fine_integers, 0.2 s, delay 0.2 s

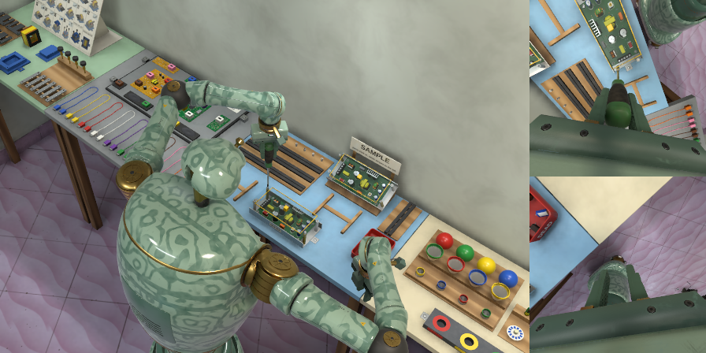R 332 -385 121, 1 0 -100, -47 -88 0, 28. L 506 110 225, 0 -1 -100, -75 66 -1, 29. Base. Camera -557 -688 1602, 53 40 -75, 63 -78 2
33198,-38537,12106,30447,-7677,222,2836,50628,11048,22546,12972,-28531,150,2888,0,0,0

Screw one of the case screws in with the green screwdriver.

33187,-38541,12116,30449,-7678,228,2836,50145,11141,22596,24657,-19339,34,1907,-1,19,-1
